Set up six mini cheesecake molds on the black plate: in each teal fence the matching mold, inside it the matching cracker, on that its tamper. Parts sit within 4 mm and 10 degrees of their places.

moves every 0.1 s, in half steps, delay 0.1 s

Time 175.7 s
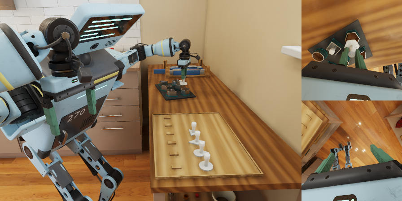C523 R447569368501600500450500414110e387544330 L553612581500600500451500413020e478569594

L512542493e507508497
L506534498e500504500
L500522500e496500501
L498514501e496500501
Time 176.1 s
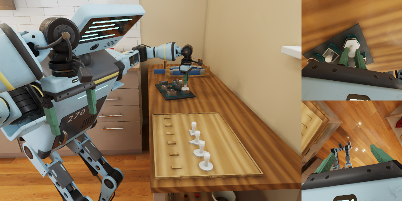C523 R447569368501600500450500414110e387544330 L555620580500600500452500412020e479570593

L500508500e498502501
hold
L500500500
hold
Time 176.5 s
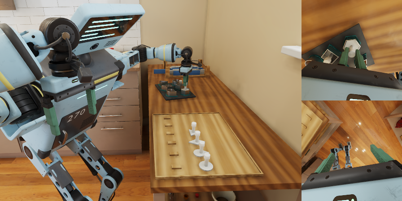C523 R447569368501600500450500414110e387544330 L555622580500600500452500412020e479571593

L500502500
L500512500
L498522501
L498524501
L500520500
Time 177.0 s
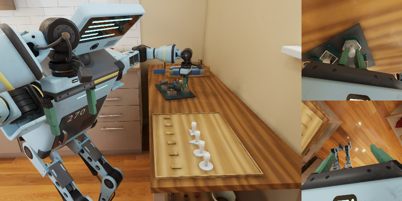C523 R447569368501600500450500414110e387544330 L555625580500600500452500412020e479570593

L500512500
hold
hold
L500496500
L500480500
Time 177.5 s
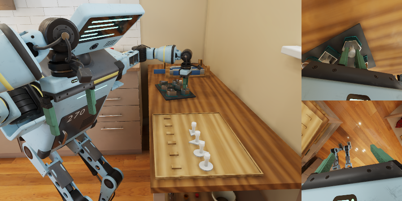C523 R447569368501600500450501414110e387544330 L555626580501600500452500412020e478570594

L502456499
L500440500
L491440504
L484448508
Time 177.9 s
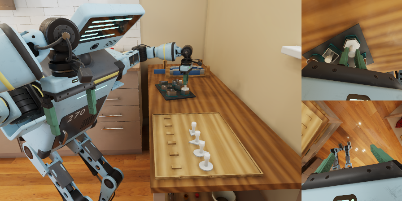C523 R447569368501600500450500414110e387544330 L555616580500600500452500412020e478570593

L481466512
L482484509
L489496504
Le496504501
